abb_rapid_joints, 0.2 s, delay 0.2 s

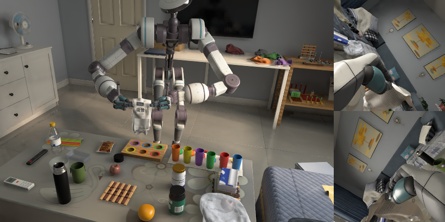R joints 30 54 -20 110 92 9 46, 717 -277 360, 51 86 1, 86 -51 0, 0, tips 21 48 154, 25 65 155, 9 56 79. L joints 80 28 -87 108 135 57 6, 714 -156 359, 49 -87 0, -87 -49 0, 0, tips 16 -48 153, 26 -64 155, 9 -56 79. Torso joints 346. Camera 2145 -167 967, -91 7 -41, 6 100 3
T_ROB_R: MoveAbsJ [30.2,54.0,-20.4,110.1,92.2,8.8,46.2], vmax, fine, tool0;
T_ROB_R: g_MoveTo 0.0;
T_ROB_R: Set_thumb [20.8,47.8,154.2];
T_ROB_R: Set_index [25.4,64.6,155.1];
T_ROB_R: Set_middle [8.7,56.0,78.5];
T_ROB_L: MoveAbsJ [79.7,28.5,-87.2,108.0,134.6,56.9,6.4], vmax, fine, tool0;
T_ROB_L: g_MoveTo 0.0;
T_ROB_L: Set_thumb [15.9,-48.3,152.8];
T_ROB_L: Set_index [25.6,-63.8,154.8];
T_ROB_L: Set_middle [8.7,-56.1,78.8];
Set_torso [346.1];

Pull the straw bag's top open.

T_ROB_R: MoveAbsJ [49.4,67.1,-46.6,104.8,60.2,19.7,89.7], vmax, fine, tool0;
T_ROB_R: g_MoveTo 0.3;
T_ROB_R: Set_thumb [26.0,86.1,136.4];
T_ROB_R: Set_index [32.1,28.4,136.3];
T_ROB_R: Set_middle [8.8,56.4,78.0];
T_ROB_L: MoveAbsJ [82.5,32.3,-87.9,106.5,131.8,41.7,13.6], vmax, fine, tool0;
T_ROB_L: Set_thumb [25.2,-82.6,137.7];
T_ROB_L: Set_index [31.8,-30.2,137.2];
T_ROB_L: Set_middle [8.8,-56.2,78.8];
Set_torso [347.2];
